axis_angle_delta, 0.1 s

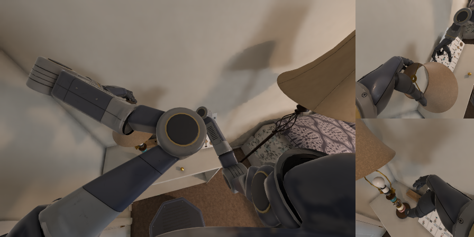R 512 -49 361, -24 67 -70, 94 34 0, 70, tips 16 4 125, 24 89 126, 7 89 126, -10 41 66, -22 39 59. L 481 113 585, 0 0 -100, -82 58 0, 96, tips 15 14 121, 21 -109 123, 5 -108 125, -12 -102 122, -28 -100 104. Base. Camera 108 -20 936, 62 -14 -77, -23 -97 0

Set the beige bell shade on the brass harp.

right position: 0.0 0.0 0.0; rotation: -0.85 0.47 -0.22 0.1; gripper: 7.0; thumb: 0.0 -0.1 0.0; index: 0.0 0.0 0.0; ring: 0.0 0.0 0.0; little: 0.0 0.0 0.0
left position: 0.1 0.1 -3.3; rotation: 0.47 -0.15 0.87 0.1; gripper: 9.3; thumb: -0.1 -0.9 0.3; index: -0.1 0.5 0.2; middle: 0.0 0.3 0.0; ring: 0.0 0.2 0.0; little: 0.0 0.0 0.0
base: 0.0 0.0 0.0
